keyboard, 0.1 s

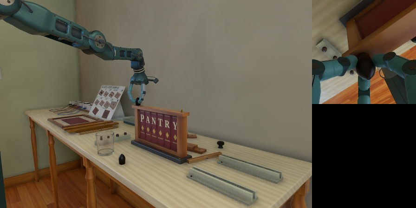R -102 128 1139, -11 97 -21, -41 -23 -88, 22, tips 0 -19 151, 19 11 152, -15 9 151. Base. Camera 364, 0 13 99, 100 2 0

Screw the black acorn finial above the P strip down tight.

> x2 thumb 0 -3 1 index 6 3 2 middle -4 1 1
